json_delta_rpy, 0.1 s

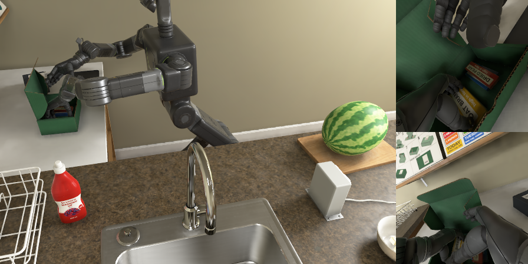R 481 -146 1013, 28 82 -50, 94 -33 0, 96, tips 15 -12 123, 21 110 123, 4 106 125, -13 107 122, -28 104 102. L 512 -67 872, 0 -1 -100, -86 52 -1, 70, tips 15 -4 124, 21 -89 125, 4 -88 124, -12 -90 121, -28 -92 108. Base. Camera 391 1363 1740, -30 -75 -59, -93 36 2

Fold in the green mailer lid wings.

{"right": {"position": {"x": -15.9, "y": -6.5, "z": 1.5}, "rotation": {"roll": 0.9, "pitch": -0.4, "yaw": 3.6}, "index": {"index_x": -0.3, "index_y": -2.6, "index_z": 1.3}}, "left": {"grip": 0.71}}
